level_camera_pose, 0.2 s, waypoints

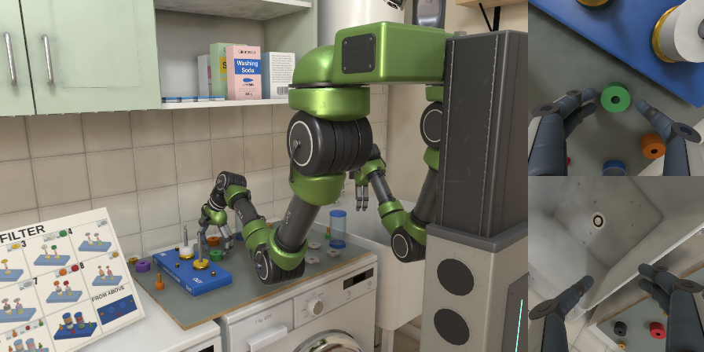R 358 420 1456, 2 97 24, -7 24 -97, 62, tips 0 -40 146, 12 39 147, -12 39 147. L -172 497 1216, 0 100 0, -89 0 46, 54, tips 0 36 145, 12 -35 147, -12 -35 147. Base. Camera 546, -1 21 98, 100 3 0
R589605614502597524493524403062t500500500i500500500m500500500 L457624554500600500411500546054t500500500i500500500m500500500 B500500500

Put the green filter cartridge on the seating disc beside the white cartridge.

R589605614501597524493524403063t500499500 L457628554500600500411500546045t500495500i500505500m500505500
